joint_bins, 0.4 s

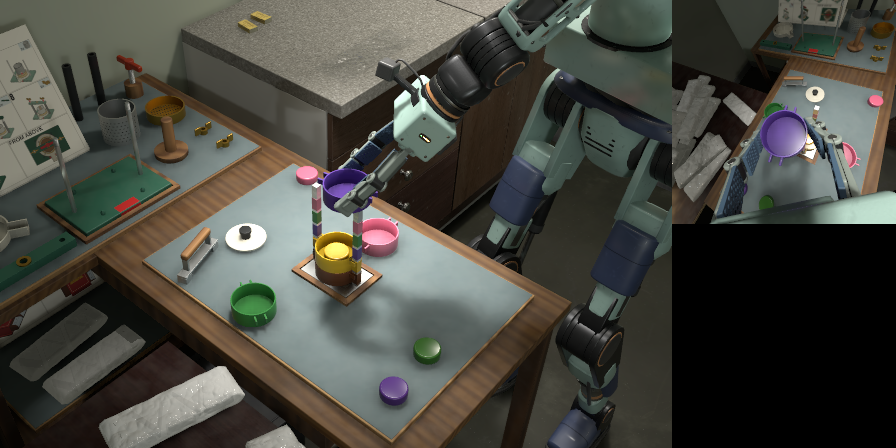R joints -49 47 -49 121 14 2 -135, 567 -62 238, 47 -43 -77, -68 -74 -1, 70. Torso joints 397. Base. Camera 1164 635 955, -48 -59 -65, -78 63 0

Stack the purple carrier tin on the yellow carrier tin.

138 140 126 126 136 135 143 124 128 128 128 128
